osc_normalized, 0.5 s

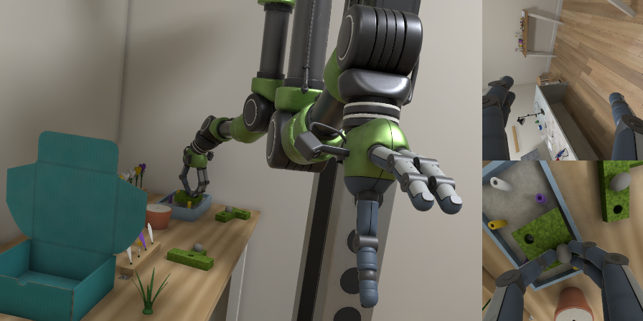R 228 -549 86, -3 -3 -100, -78 63 0, 16, tips 0 -16 146, 12 16 146, -12 17 146. L 81 710 389, 1 83 -56, 2 -56 -83, 126, tips 0 75 145, 12 -74 147, -12 -74 147. Base. Camera 279 1119 534, -12 -97 -19, -99 10 12

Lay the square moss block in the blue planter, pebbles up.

[0.002, -0.002, -0.079, 0.000, 0.000, 0.000, 0.98, 0.000, 0.000, 0.000, 0.000, 0.000, 0.000, 0.000, 0.000, 0.000, 0.000, 0.000, 0.000, 0.000, 0.000, 0.000, -1.00, 0.000, 0.000, 0.000, 0.000, 0.000, 0.000, 0.000, 0.000, 0.000, 0.000, 0.000, 0.000]
